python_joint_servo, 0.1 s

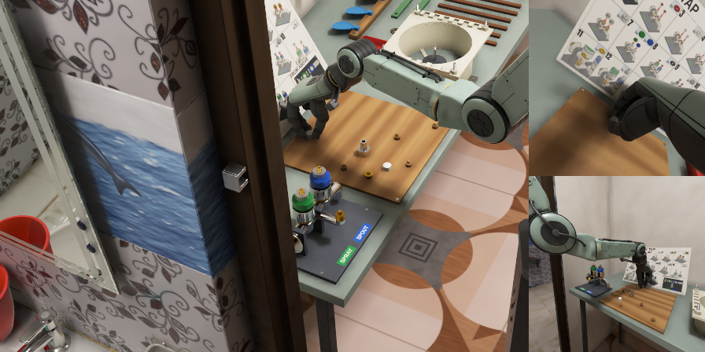R joints -52 23 67 10 -54 -17, 444 543 20, 0 0 -100, 41 91 0, 10, tips 20 43 148, 31 72 150, 8 71 150, -13 49 78. Torso joints 789. Camera -1084 283 1347, 71 18 -68, 15 -98 -10
arm.servo_j([-0.909, 0.407, 1.164, 0.168, -0.946, -0.290])
arm.gripper.move(0.010)
arm.move_thumb(0.020, 0.043, 0.148)
arm.move_index(0.031, 0.072, 0.150)
arm.move_middle(0.008, 0.071, 0.150)
arm.move_ring(-0.013, 0.049, 0.078)
torso.move(0.789)

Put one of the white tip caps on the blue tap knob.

arm.servo_j([-0.909, 0.403, 1.179, 0.167, -0.957, -0.288])
arm.gripper.move(0.000)
arm.move_thumb(0.020, 0.048, 0.147)
arm.move_index(0.031, 0.070, 0.150)
arm.move_middle(0.008, 0.069, 0.149)
arm.move_ring(-0.013, 0.048, 0.075)
